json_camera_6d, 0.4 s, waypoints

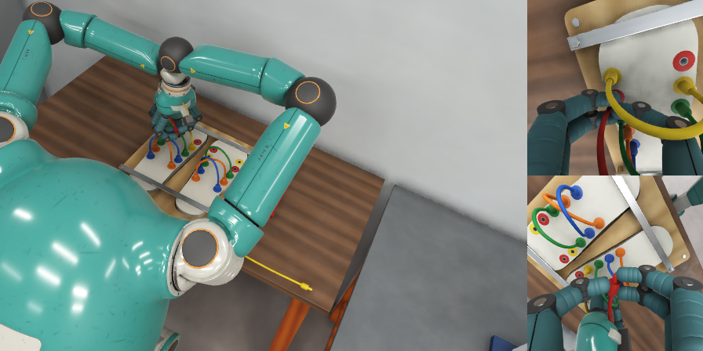R -211 -99 1122, -15 62 77, -85 32 -42, 5, tips 0 -14 130, 12 9 130, -12 8 131. L -262 -121 1260, -23 56 80, 71 66 -26, 0, tips 0 5 128, 12 -3 132, -12 -3 131. Base. Camera 1752, 15 -63 -76
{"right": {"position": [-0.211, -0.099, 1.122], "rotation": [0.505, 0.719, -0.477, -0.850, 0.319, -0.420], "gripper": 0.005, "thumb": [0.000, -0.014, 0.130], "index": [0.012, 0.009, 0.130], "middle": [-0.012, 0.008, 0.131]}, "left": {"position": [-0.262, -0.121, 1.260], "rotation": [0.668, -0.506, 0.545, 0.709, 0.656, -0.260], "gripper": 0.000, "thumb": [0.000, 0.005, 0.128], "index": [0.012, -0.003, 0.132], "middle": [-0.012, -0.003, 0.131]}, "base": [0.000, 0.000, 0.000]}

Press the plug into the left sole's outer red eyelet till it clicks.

{"right": {"position": [-0.211, -0.100, 1.122], "rotation": [0.505, 0.719, -0.478, -0.850, 0.318, -0.420], "gripper": 0.000, "thumb": [0.000, -0.008, 0.127], "index": [0.012, 0.005, 0.127], "middle": [-0.012, 0.003, 0.128]}, "left": {"position": [-0.264, -0.103, 1.276], "rotation": [0.668, -0.503, 0.548, 0.708, 0.657, -0.258], "gripper": 0.000, "thumb": [0.000, 0.003, 0.129], "index": [0.012, 0.000, 0.131], "middle": [-0.012, 0.000, 0.131]}, "base": [0.000, 0.000, 0.000]}
